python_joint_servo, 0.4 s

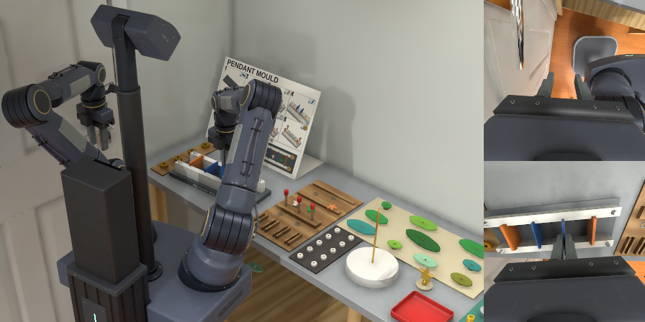R joints -30 51 12 80 -28 64 59, 460 77 86, 0 0 -100, -9 -100 0, 4. L joints 15 -32 -4 125 -21 81 -21, 184 342 213, 0 0 -100, -9 -100 0, 41. Torso joints 475. Camera -1077 -991 1236, 71 47 -52, 55 -84 0
right.servo_j([-0.516, 0.898, 0.205, 1.400, -0.485, 1.125, 1.024])
right.gripper.move(0.004)
left.servo_j([0.267, -0.561, -0.062, 2.179, -0.366, 1.418, -0.374])
left.gripper.move(0.041)
torso.move(0.475)

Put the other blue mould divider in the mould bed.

right.servo_j([-0.514, 0.916, 0.200, 1.401, -0.487, 1.116, 1.025])
right.gripper.move(0.000)
